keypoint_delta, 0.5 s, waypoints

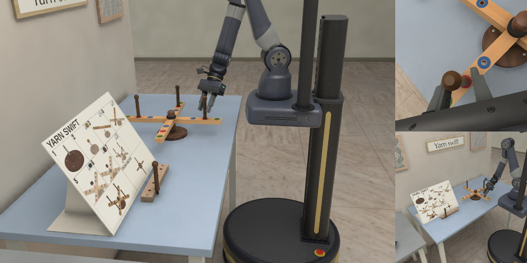R 9 544 1518, -36 83 -43, -77 0 64, 32. Base. Camera 670, -1 39 92, 100 4 0

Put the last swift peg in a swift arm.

R507485508504501497497501503 B500500500
